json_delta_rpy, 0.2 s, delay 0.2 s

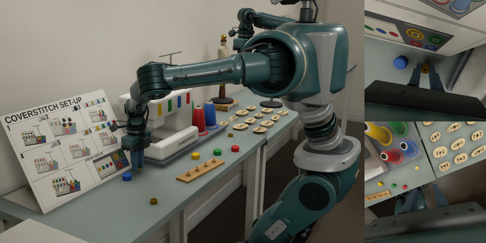R 361 -322 299, 1 0 -100, -18 -98 0, 38. L 498 241 25, 0 -1 -100, 0 -100 1, 21. Base. Camera -335 1295 599, 50 -81 -30, -85 -53 0

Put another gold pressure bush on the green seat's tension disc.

{"left": {"position": {"x": -0.2, "y": 1.0, "z": 44.1}, "grip": 0.13}}
